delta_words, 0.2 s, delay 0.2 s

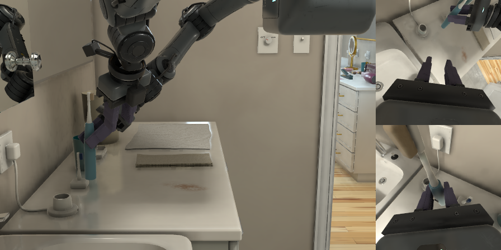R -253 292 1182, -68 59 -44, -60 -10 79, 28. L -144 198 980, -21 82 54, 70 -26 67, 34. Base. Camera 446, 0 21 98, 100 1 0

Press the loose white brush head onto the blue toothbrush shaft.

R left 21 down 39 away 2 tipnear 5 ccw 1 tipright 2 close 28 L right 17 down 1 near 38 tipaway 3 cw 4 tipleft 15 B500500500
